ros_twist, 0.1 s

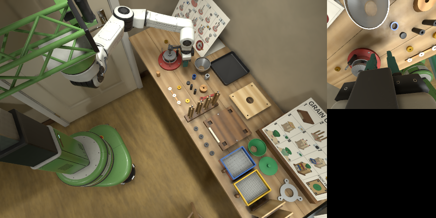R 839 55 113, 0 1 -100, -43 -90 -1, 30. Base. Camera 398 -536 1203, 15 34 -93, 86 -50 -4

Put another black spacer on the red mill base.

twist: {linear: {x: -0.053, y: -0.254, z: -0.029}, angular: {x: 0.02, y: 0.00, z: -1.19}}
gripper: {position: 0.030}
cmd_vel: {linear: {x: 0.000, y: 0.000}, angular: {z: 0.00}}
